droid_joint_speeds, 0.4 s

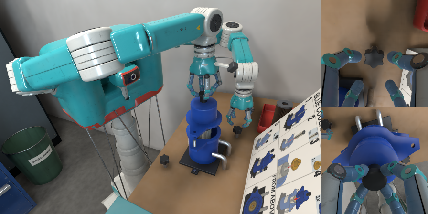R joints 110 10 -75 69 107 -91 -146, 402 105 284, -1 0 -100, -68 -73 1, 26, tips 0 -20 122, 20 0 122, 0 20 122, -20 0 122. L joints 66 63 -73 104 -98 79 118, 451 285 86, 0 0 -100, 46 89 0, 53, tips 0 33 123, 33 0 123, 0 -33 123, -32 0 123. Torso joints 426. Base. Camera 713 -342 596, -64 54 -54, 69 71 -12

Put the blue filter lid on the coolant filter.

[-0.05, -0.01, -0.06, 0.04, -0.03, 0.07, 0.02, 0.91, 0.000, 0.000, 0.000, 0.000, 0.000, 0.000, 0.000, 0.000, 0.000, 0.000, 0.000, 0.000, 0.00, 0.00, 0.00, 0.00, 0.00, 0.00, 0.00, 0.58, 0.000, 0.000, 0.000, 0.000, 0.000, 0.000, 0.000, 0.000, 0.000, 0.000, 0.000, 0.000, 0.000, 0.000, 0.000, 0.000]
